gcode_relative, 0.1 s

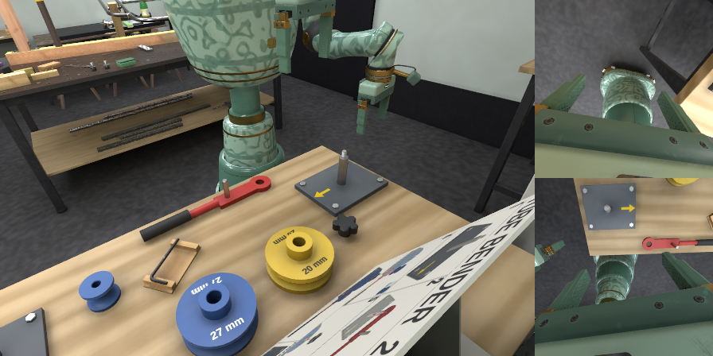R 375 -168 1102, 0 0 -100, 0 -100 0, 110. L 395 114 870, 0 0 -100, 0 -100 0, 110. Base. Camera 739 -648 1252, -58 57 -58, 73 68 -6

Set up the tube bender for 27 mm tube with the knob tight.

T2 G91 G1 X-0.2 Y-0.1 Z-9.2
